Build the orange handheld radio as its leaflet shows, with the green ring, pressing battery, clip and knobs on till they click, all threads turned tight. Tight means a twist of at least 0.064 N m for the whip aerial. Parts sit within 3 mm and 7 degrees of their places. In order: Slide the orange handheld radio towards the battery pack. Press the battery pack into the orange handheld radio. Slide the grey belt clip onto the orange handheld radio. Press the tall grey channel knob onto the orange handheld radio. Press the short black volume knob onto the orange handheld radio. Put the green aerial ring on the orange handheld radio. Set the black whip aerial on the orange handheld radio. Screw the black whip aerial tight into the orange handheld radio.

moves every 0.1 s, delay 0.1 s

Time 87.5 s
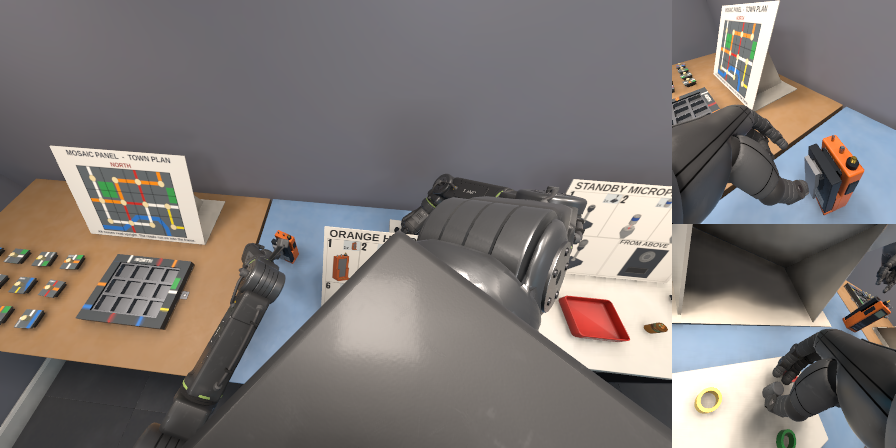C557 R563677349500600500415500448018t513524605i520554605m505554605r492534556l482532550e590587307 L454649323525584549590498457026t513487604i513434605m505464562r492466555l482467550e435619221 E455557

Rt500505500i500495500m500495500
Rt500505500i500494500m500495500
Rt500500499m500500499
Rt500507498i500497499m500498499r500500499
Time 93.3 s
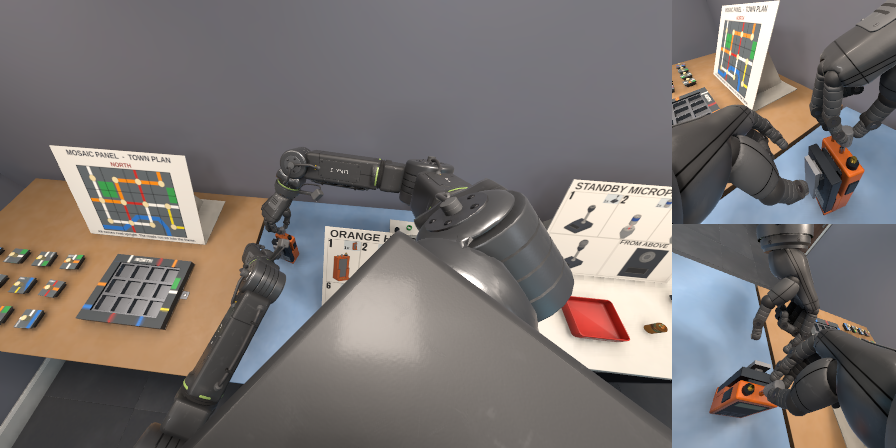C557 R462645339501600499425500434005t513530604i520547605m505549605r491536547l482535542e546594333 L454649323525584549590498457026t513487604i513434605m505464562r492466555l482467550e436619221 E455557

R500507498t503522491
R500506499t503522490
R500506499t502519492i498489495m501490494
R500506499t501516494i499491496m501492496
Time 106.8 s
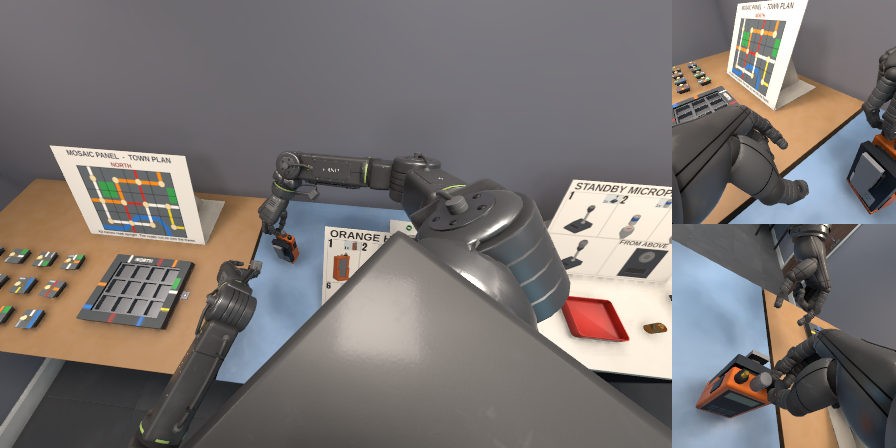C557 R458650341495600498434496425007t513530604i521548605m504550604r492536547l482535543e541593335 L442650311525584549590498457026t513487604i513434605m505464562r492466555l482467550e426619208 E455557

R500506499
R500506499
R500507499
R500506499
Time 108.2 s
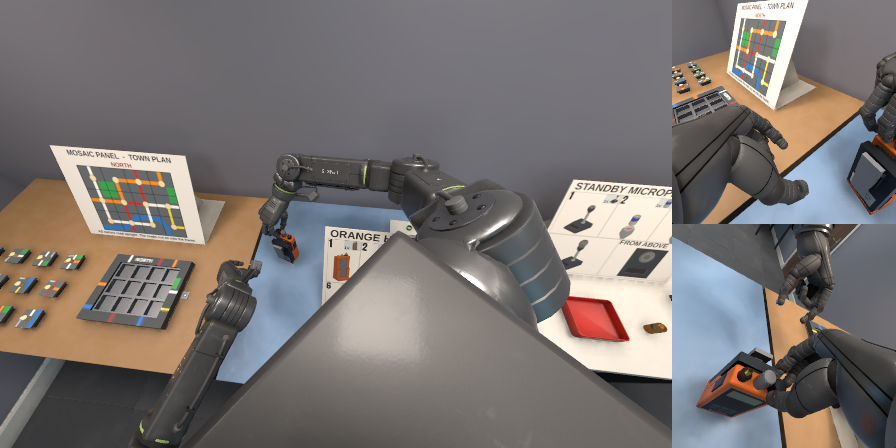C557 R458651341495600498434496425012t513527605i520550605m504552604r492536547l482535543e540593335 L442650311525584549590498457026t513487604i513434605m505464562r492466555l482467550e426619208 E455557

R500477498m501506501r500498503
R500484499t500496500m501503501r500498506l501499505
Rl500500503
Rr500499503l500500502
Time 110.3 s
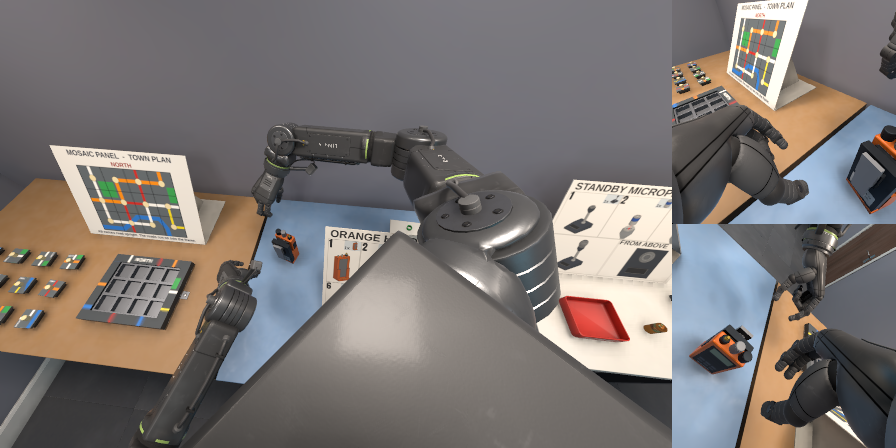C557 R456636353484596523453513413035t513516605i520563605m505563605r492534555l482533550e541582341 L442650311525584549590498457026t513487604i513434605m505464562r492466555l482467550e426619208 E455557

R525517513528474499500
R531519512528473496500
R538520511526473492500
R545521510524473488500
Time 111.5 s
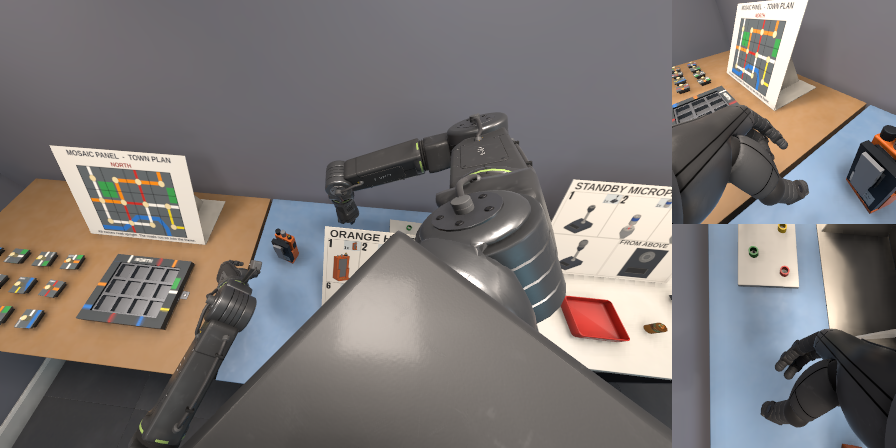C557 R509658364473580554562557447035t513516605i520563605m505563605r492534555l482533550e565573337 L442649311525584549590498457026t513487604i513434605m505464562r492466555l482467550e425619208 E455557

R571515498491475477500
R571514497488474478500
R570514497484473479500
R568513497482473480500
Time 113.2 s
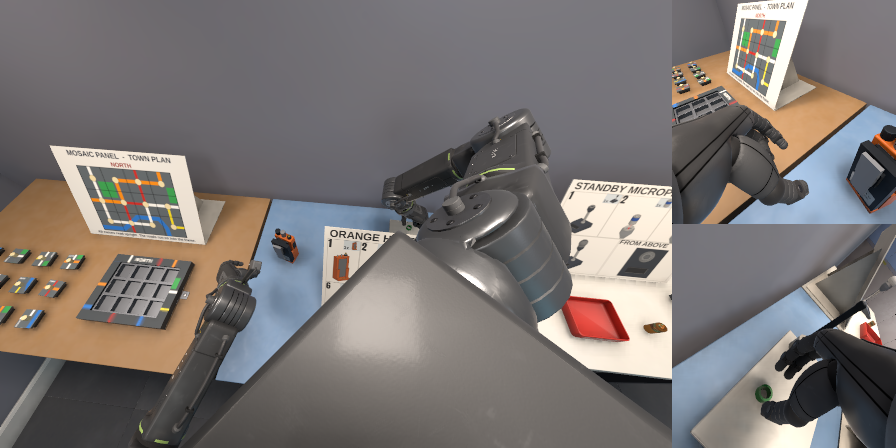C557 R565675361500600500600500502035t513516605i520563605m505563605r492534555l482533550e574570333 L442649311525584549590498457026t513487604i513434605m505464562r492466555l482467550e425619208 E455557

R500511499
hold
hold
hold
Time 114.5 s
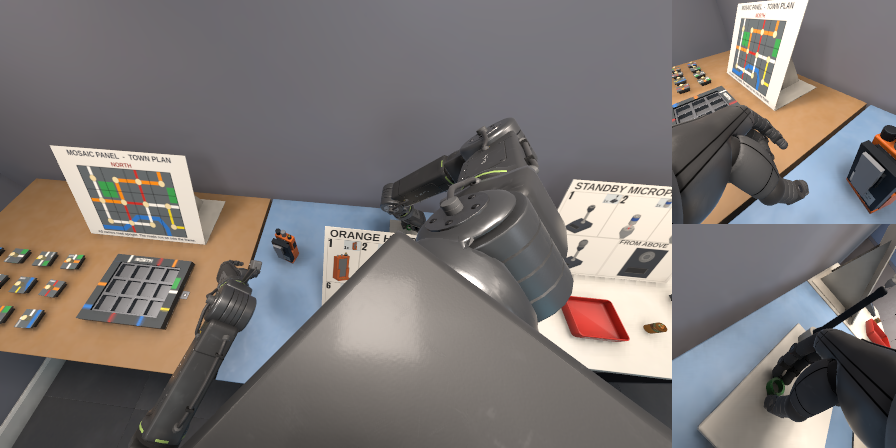C557 R565680362500600500600500502019t513523605i520554605m505554605r492534555l482533550e572574333 L442650311525584549590498457026t513487604i513434605m505464562r492466555l482467550e425619208 E455557

Rt500502500i500495500m500495500
Ri499499499m500499499
Rt500507498i499498499m500498499r500500499l500500499
Rt501510497i499497498m500497498r500500497l500500498
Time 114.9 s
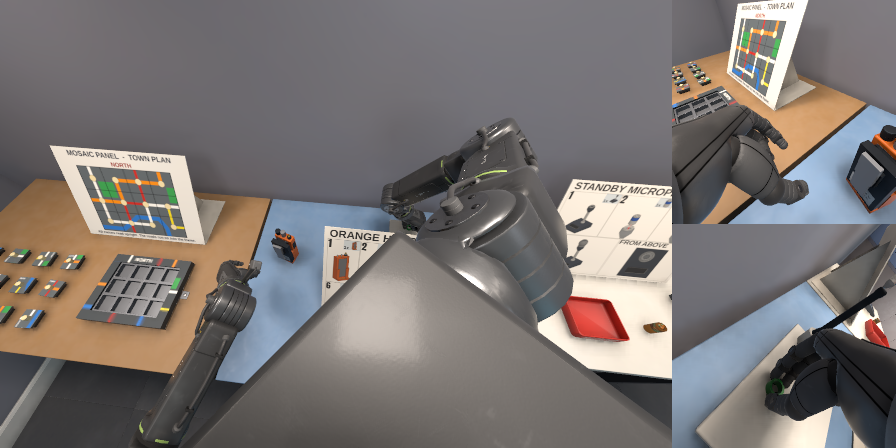C557 R565680362500600500600500502014t513524605i521551606m505551606r492534555l482533550e572574333 L442649311525584549590498457026t513487604i513434605m505464562r492466555l482467550e425619208 E455557

Ri499496499
Ri499495499m500496498l501500498
Rr500500498l501501498
Rr500500498
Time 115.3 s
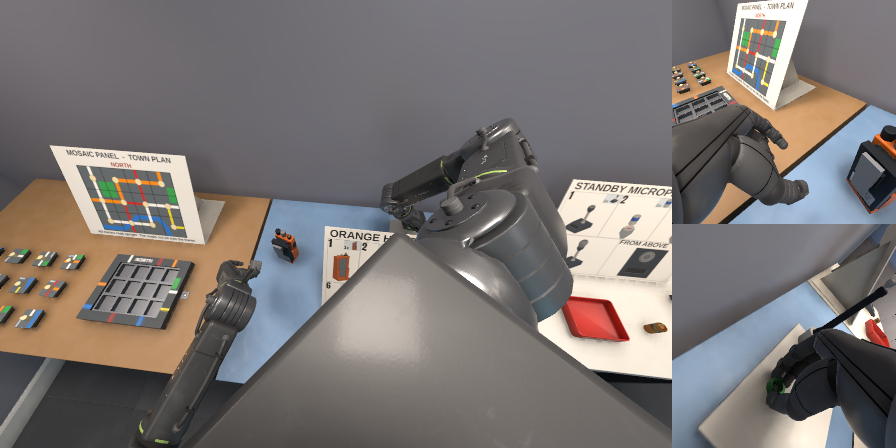C557 R565680362500600500600500502013t513526604i520552605m505551605r492533552l482533547e572574333 L442649311525584549590498457026t513487604i513434605m505464562r492466555l482467550e425619208 E455557

Rr500500498l500500498
hold
Rr500500498l500500498
hold
hold
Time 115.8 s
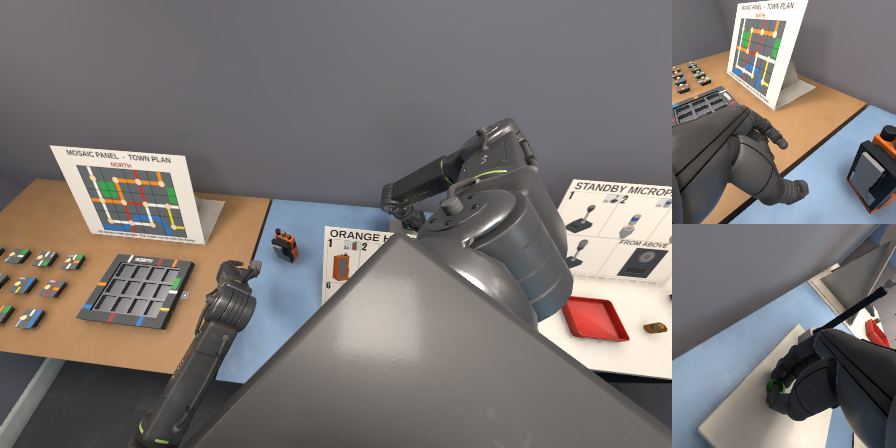C557 R565680362500600500600500502013t513526604i520551605m505551605r492533549l482534544e572574333 L442649311525584549590498457026t513487604i513434605m505464562r492466555l482467550e425619208 E455557

Rr500501499l500501499
R500499498
R500495498
R500490498
R499482499m500497499r499501499l500501499
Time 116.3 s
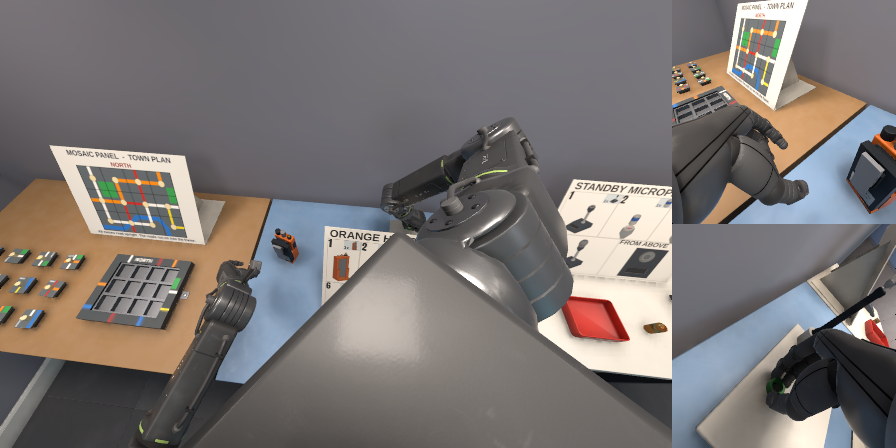C557 R565679361500600500600500502013t513526604i520552606m505551605r492534548l482534543e572574333 L442649311525584549590498457026t513487604i513434605m505464562r492466555l482467550e425619208 E455557

R500477499t500505499i499496499m500498500
R500482499r500501500l500500501
R500490499t500506498m500497499
Rt501508498
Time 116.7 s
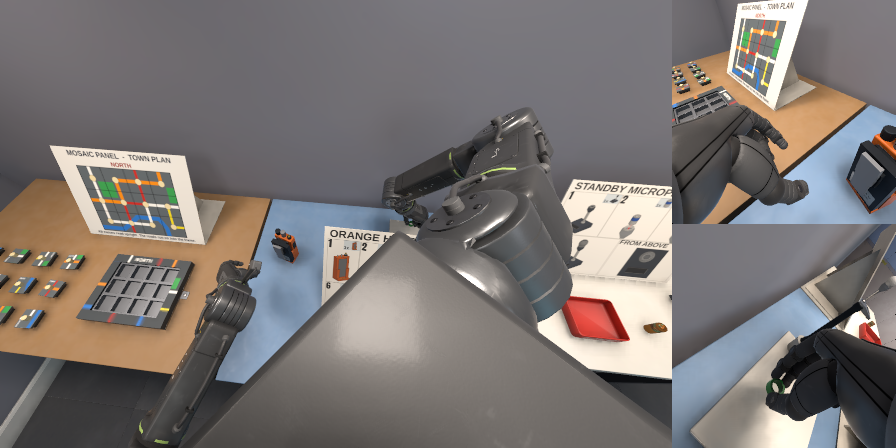C557 R565673361500600500600500502013t512526604i520552606m505551606r492535548l482535543e575569333 L442649311525584549590498457026t513487604i513434605m505464562r492466555l482467550e425619208 E455557

hold
Ri500495498
R500499498500501500500
R495496495502506503500
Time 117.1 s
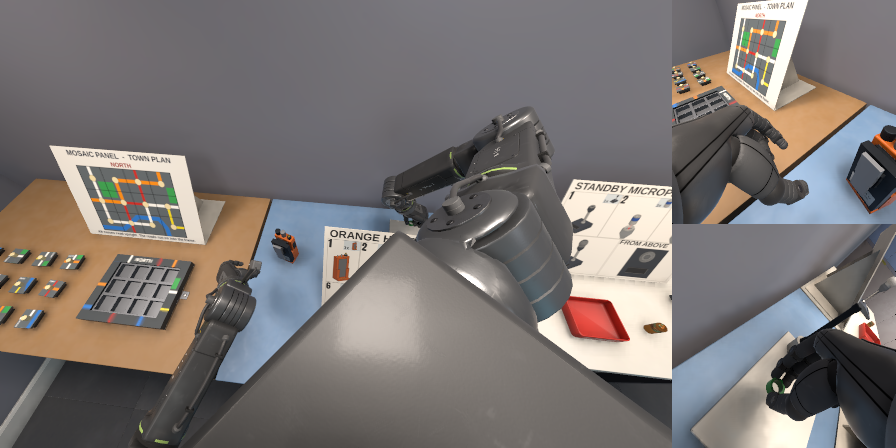C557 R565672361500600500600500502013t513526604i520551605m505551605r492535548l482535544e575569333 L442649311525584549590498457026t513487604i513434605m505464562r492466555l482467550e425619208 E455557

R489493493505514506500
R480494493508522510500
R471498494508529513500
R462501494507533515500t501508498m500496498l500500499
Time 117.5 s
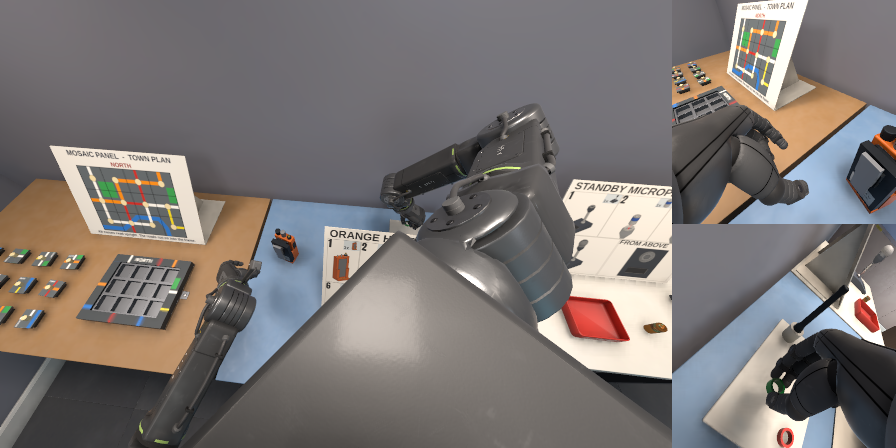C557 R560671360492599508598509483013t513526604i521551605m505551605r492535548l482535544e576567332 L442649311525584549590498457026t513487604i513434605m505464562r492466555l482467550e425619208 E455557

R455502494506534515500r499501499e491504505
R449499493503535515500
R444495492501535515500t501509498m500497499
R438490490498535514500
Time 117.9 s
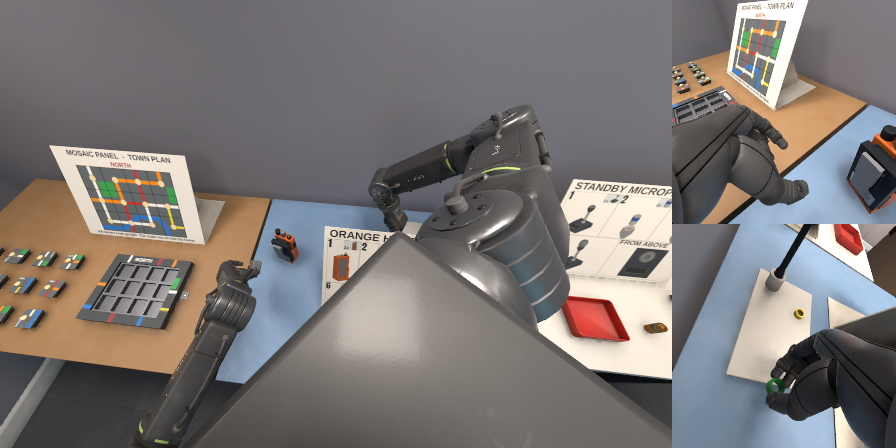C557 R543671359481596520579527446012t513526604i521551605m505550605r491536547l482535543e574568334 L442649311525584549590498457026t513487604i513434605m505464562r492466555l482467550e425619208 E455557

R434485488496535513500
R432480486493533511500
R432476484491532509500
R433473483489530506500
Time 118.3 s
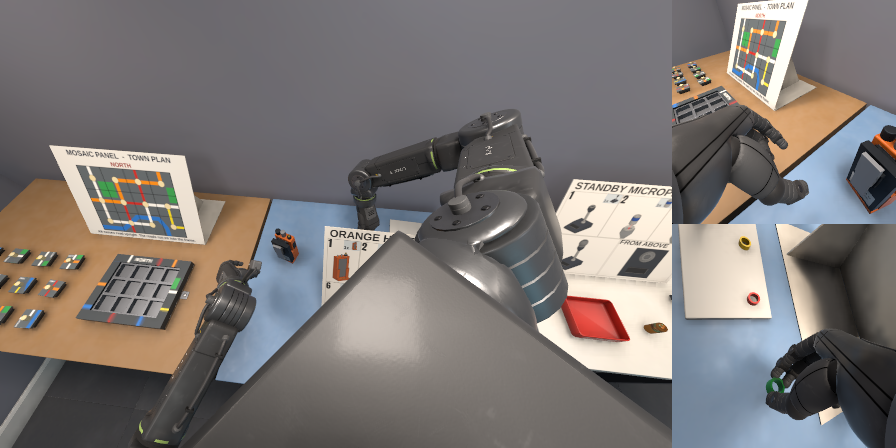C557 R520666355476594525545533417012t513526604i521551605m505551605r491536547l481535543e569571336 L442649311525584549590498457026t513487604i513434605m505464562r492466555l482467550e425619208 E455557

R434470481488528504500
R436467480488526502500
R437466479487525500500
R437465478486524497500e465506510
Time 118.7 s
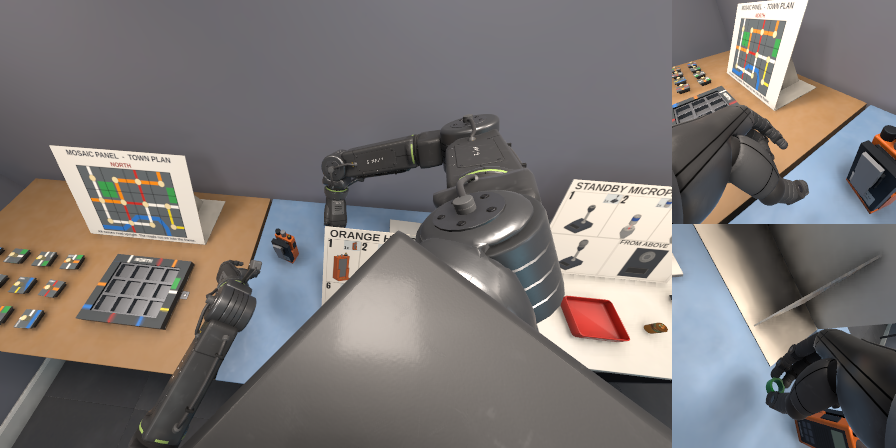C557 R497655349480596519512522403012t513526604i521551605m505551605r491536547l481535543e562574338 L442649311525584549590498457026t513487604i513434605m505464562r492466555l482467550e425619208 E455557

R438466477485524494500e459503511
R439470477484525491500e453500511
R443478477484524489500e451499509
R457494482487518490500e457501505
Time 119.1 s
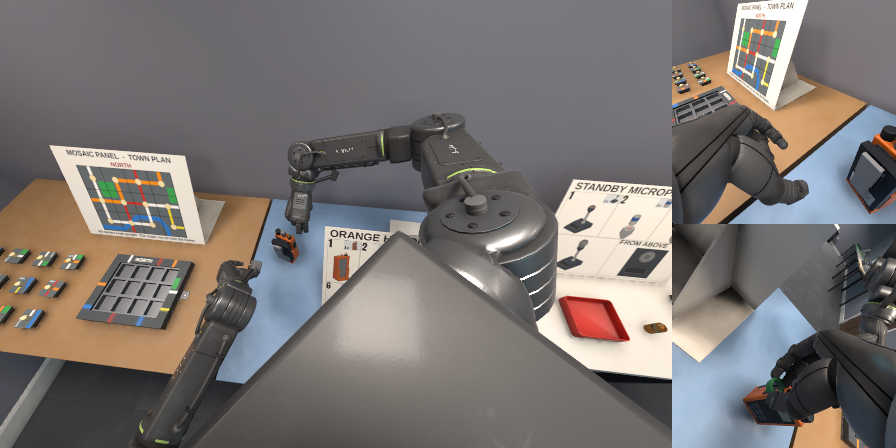C557 R475644341492600505482504402012t513526604i521551605m505551605r491536547l481535543e548576342 L442649311525584549590498457026t513487604i513434605m505464562r492466555l482467550e426619208 E455557

R473508487492512493500e469507500
R488511493
R496506496499502499500
hold
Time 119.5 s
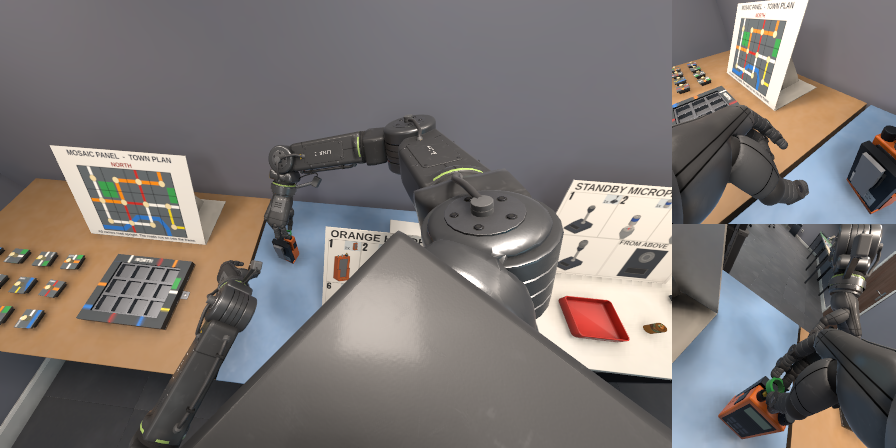C557 R466646337501600495468496405012t513526604i521551605m505551605r491536547l481535543e537577343 L442650311525584549590498457026t513487604i513434605m505464562r492466555l482467550e426619208 E455557

hold
hold
R500506499
R501511500501500501500
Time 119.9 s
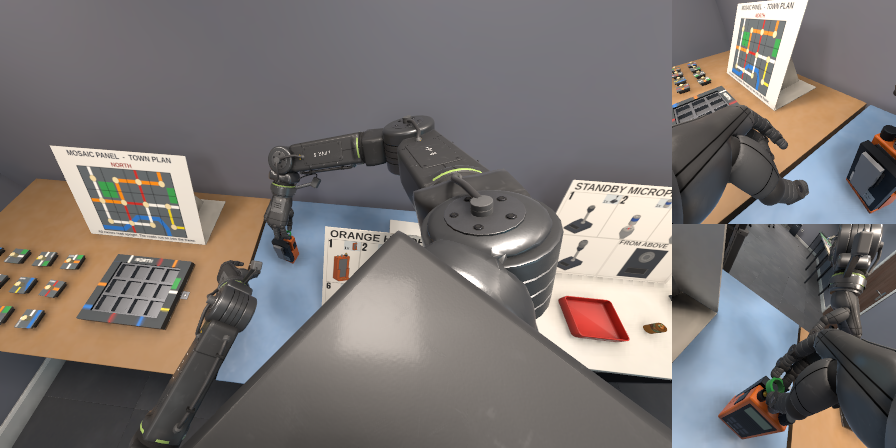C557 R465647337501600495468496405012t513526604i521551605m505551605r491536547l481535543e536577343 L442650311525584549590498457026t513487604i513434605m505464562r492466555l482467550e426619208 E455557

R501511500
R500508500
R500506499
R500505499
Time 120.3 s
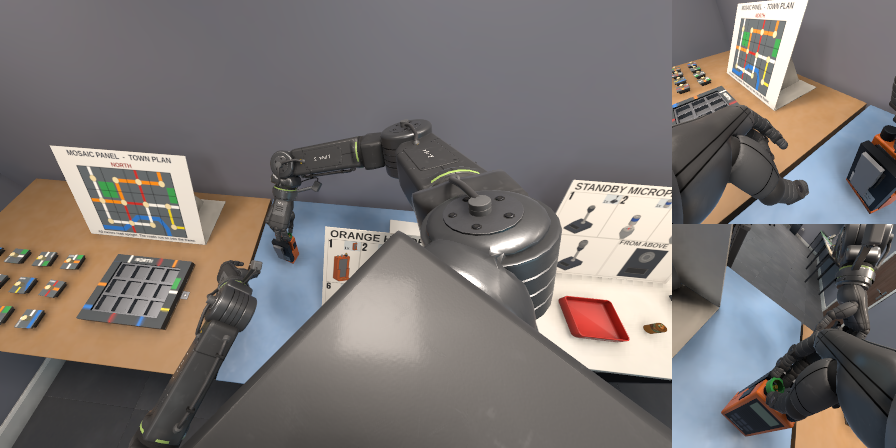C557 R465650337500600496468496405012t513526604i521551605m505551605r491536547l481535543e535579342 L442650311525584549590498457026t513487604i513434605m505464562r492466555l482467550e426619208 E455557

R500505499
R500504499
R500503498
hold
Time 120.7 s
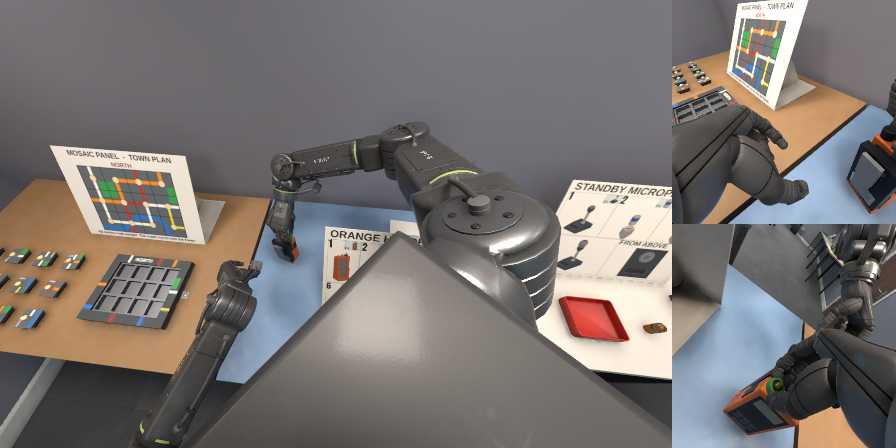C557 R466652337500600496468496405012t513526604i521551605m505551605r491536547l481535543e535580342 L442650311525584549590498457026t513487604i513434605m505464562r492466555l482467550e426619208 E455557

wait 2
R500500499t501506498i499496499m500498499
Rt500502500i499499500m500499500
Rt500499500i500501500m500501500
Rt500499500i500501500
Rt500498500i500502500m500502500
Rt500498500i500502500m500503500
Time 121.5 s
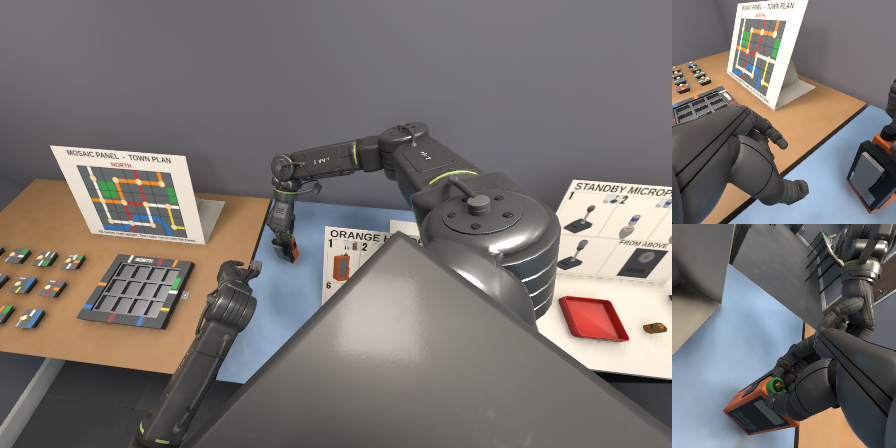C557 R465653337500600496468496405015t513524605i521553605m505551605r491536547l481535543e534580342 L442650311525584549590498457026t513487604i513434605m505464562r492466555l482467550e426619208 E455557

Rt500495500i500506500m500508501r500499501l500500501
Rm500509501r500500503l500499503
Rt500497500m500505500r500498505
Ri499501500r500499503l501499504
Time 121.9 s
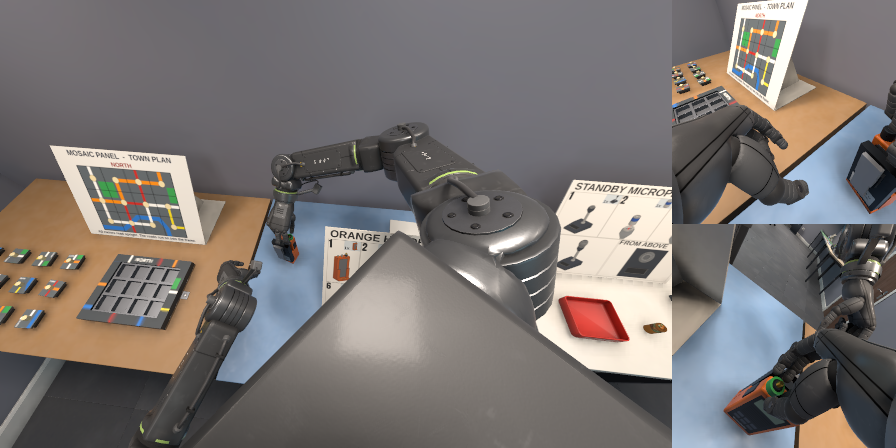C557 R465653337500600496468496405026t513520605i521559605m505559606r491536549l481534545e534580342 L442650311525584549590498457026t513487604i513434605m505464562r492466555l482467550e426619208 E455557

Rr501498503
Rr501499503l500500502
R500498498
R500491498r500500502l500500501
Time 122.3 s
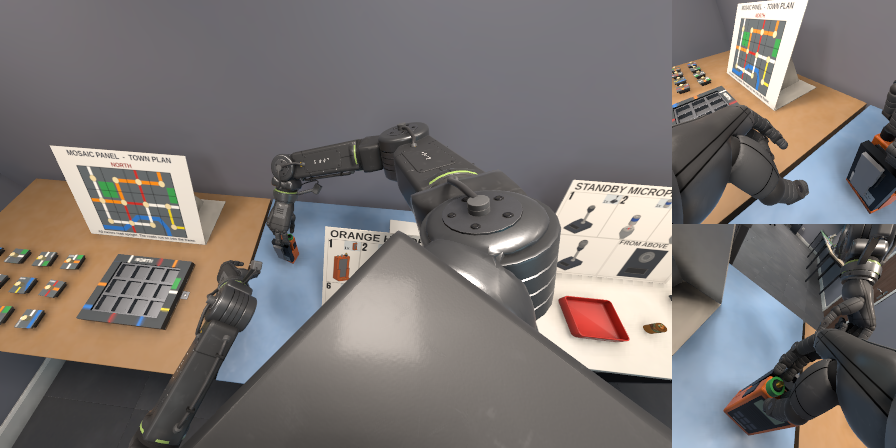C557 R465653337500600496468496405028t513519605i520559605m505560605r492533554l482533548e534580342 L442650311525584549590498457026t513487604i513434605m505464562r492466555l482467550e426619208 E455557

R500482499l501499502
R500477499
R501478499
R500485499
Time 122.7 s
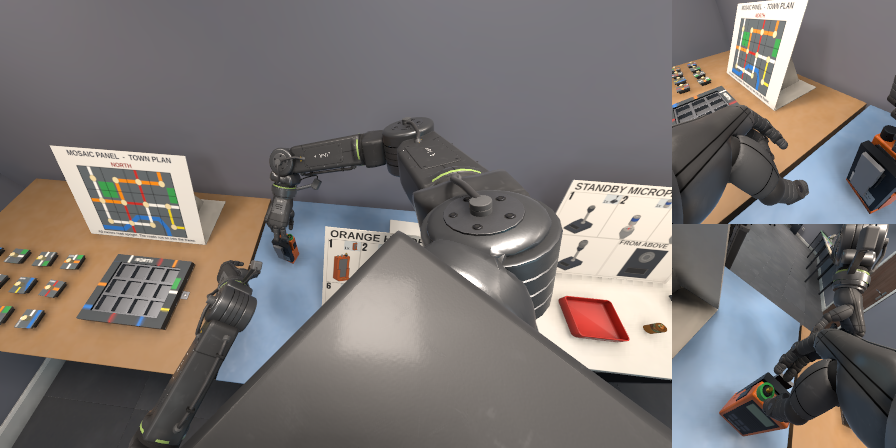C557 R465647337500600496468497405028t513519605i520559605m505560605r492533555l482533550e536578343 L442650311525584549590498457026t513487604i513434605m505464562r492466555l482467550e426619208 E455557

R500492498
R500497498
hold
hold
R512494502504504504500
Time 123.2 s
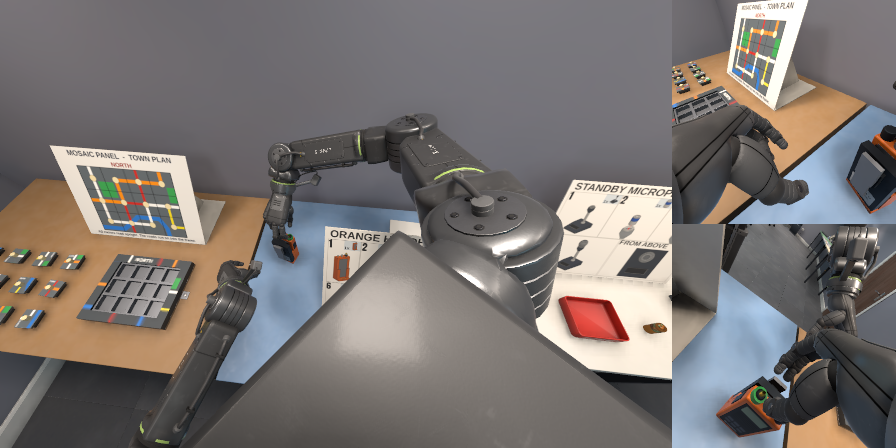C557 R465644337500600496468496405028t513519605i520559605m505560605r492533555l482533550e537577343 L442650311525584549590498457026t513487604i513434605m505464562r492466555l482467550e426619208 E455557

R525490506507509509500
R545494511509515514500
R560504514508519517500
R569511516506521516500
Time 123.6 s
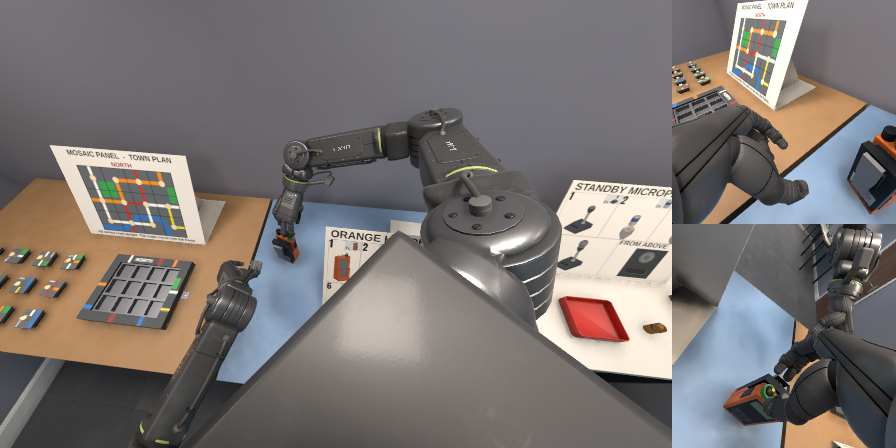C557 R473642339491600504460500408028t513519605i520559605m505560605r492533555l482533550e551573343 L442650311525584549590498457026t513487604i513434605m505464562r492466555l482467550e426619208 E455557

R571513516503522514500
R571512515499523511500
R571511515497525509500
R572508515495526507500i500501500
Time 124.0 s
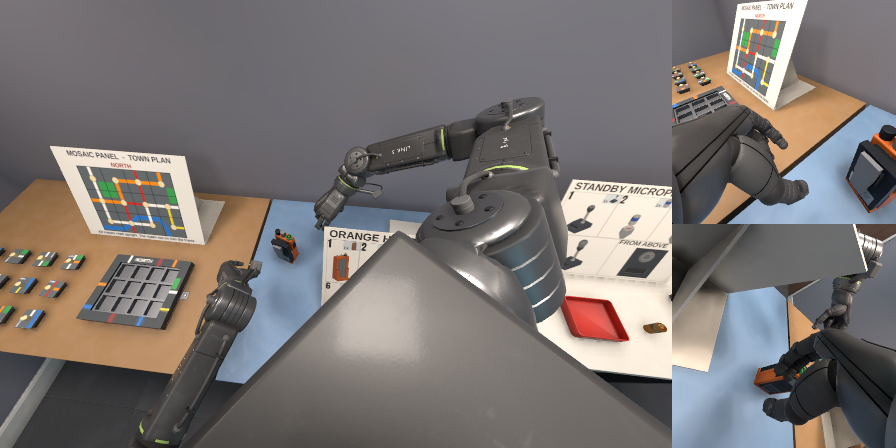C557 R497647345475596513437494423028t513519605i520559605m505560605r492533555l482533550e575564334 L442650311525584549590498457026t513487604i513434605m505464562r492466555l482467550e425619208 E455557

R572505514494526506500
R572502513492527504500
R572499512491528503500
R572497511490529501500
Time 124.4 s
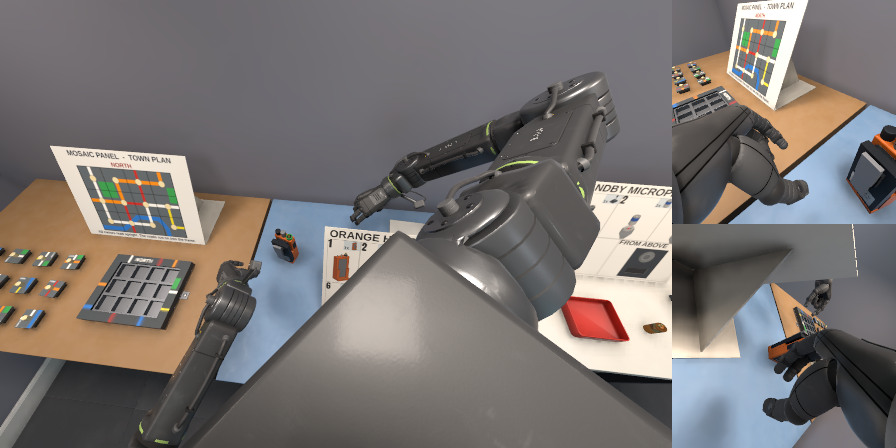C557 R523649351472595514416483448028t513519605i520560605m505560605r492533555l482533550e585552328 L442650311525584549590498457026t513487604i513434605m505464562r492466555l482467550e425619208 E455557

R571494510490529500500e512481487
R571492509490530498500
R571489508489530496500
R571488507488530495500
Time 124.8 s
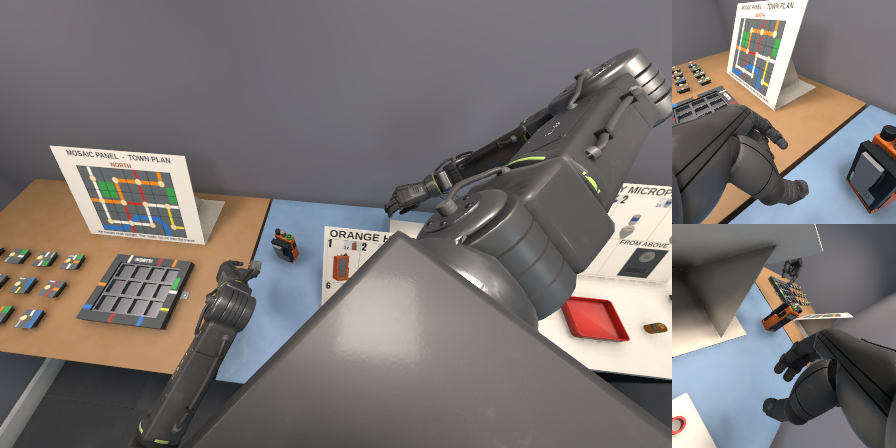C557 R549647355476597511404478483028t513519605i520560605m505560605r492533555l482533550e590544323 L442649311525584549590498457026t513487604i513434605m505464562r492466555l482467550e425618208 E455557

R570487506489528494500
R569489504492521495500
R567492503496512497500
R553503502498505498500
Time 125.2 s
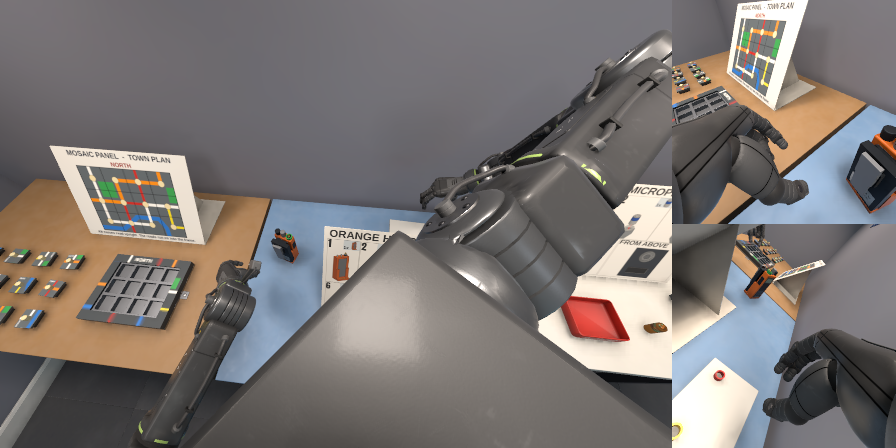C557 R574643357485599504403484519028t513519605i520560605m505560605r492533555l482533550e591539320 L441649311525584549590498457026t513487604i513434605m505464562r492466555l482467550e425618208 E455557

R536512500
R518512499
R507507499
hold
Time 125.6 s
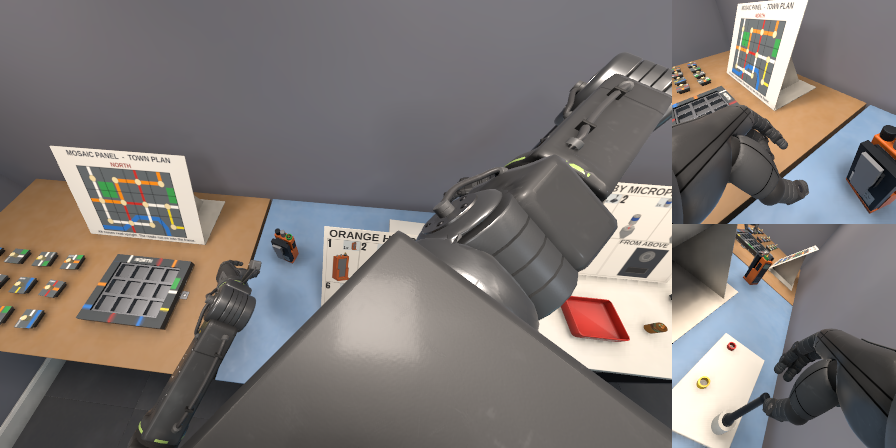C557 R590645357486599503404486524028t513519605i520560605m505560605r492533555l482533550e590545322 L441649311525584549590498457026t513487604i513434605m505464562r492466555l482467550e425618208 E455557

hold
hold
R499506498
R498513499
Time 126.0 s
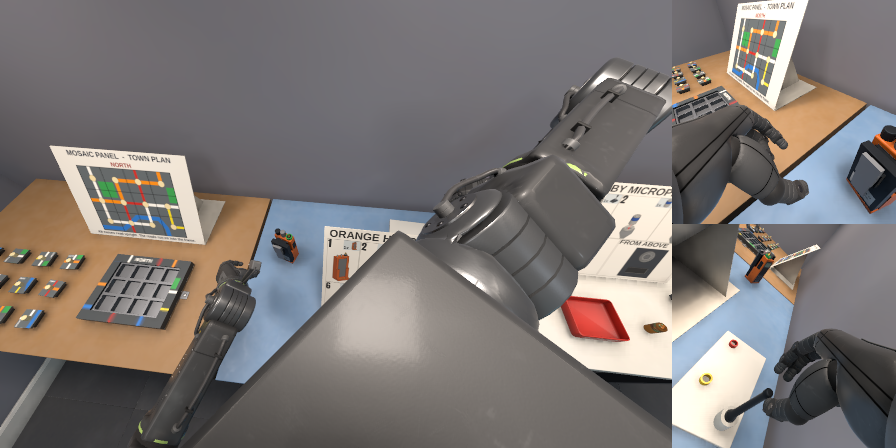C557 R590646358487599503404486524028t513519605i520560605m505560605r492533555l482533550e590546322 L441649311525584549590498457026t513487604i513434605m505464562r492466555l482467550e425618208 E455557

R498516499
R498516499
R499514499
R499512498
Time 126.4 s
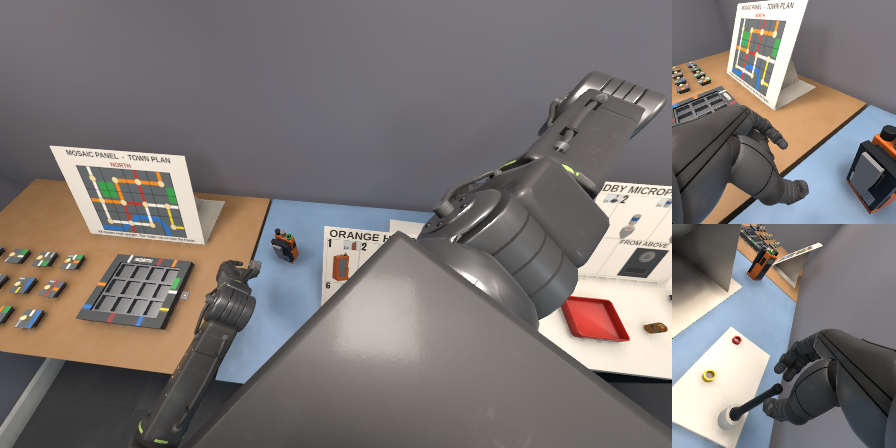C557 R590651358487599503404486524028t513519605i520560605m505560605r492533555l482533550e589551324 L441649311525584549590498457026t513487604i513434605m505464562r492466555l482467550e425618208 E455557

R500508498501500500500
hold
hold
R500499499
